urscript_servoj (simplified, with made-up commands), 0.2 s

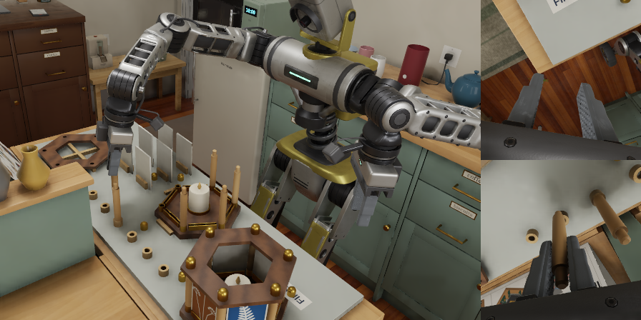R joints 105 14 -114 59 -76 76 -118, 601 -117 136, 17 -6 -98, 34 94 0, 15. L joints 143 77 -125 106 -75 103 -13, 366 397 231, 0 -1 -100, -65 -76 0, 38. Torso joints 415. Base. Camera 1009 726 735, -60 -61 -52, -75 66 8
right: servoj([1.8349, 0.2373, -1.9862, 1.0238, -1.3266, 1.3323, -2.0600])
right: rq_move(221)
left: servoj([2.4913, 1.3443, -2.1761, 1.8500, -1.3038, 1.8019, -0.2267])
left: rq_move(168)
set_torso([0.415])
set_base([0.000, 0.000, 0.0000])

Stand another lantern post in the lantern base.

right: servoj([1.9183, 0.3217, -1.9928, 1.3229, -1.3397, 1.3201, -1.8640])
right: rq_move(239)
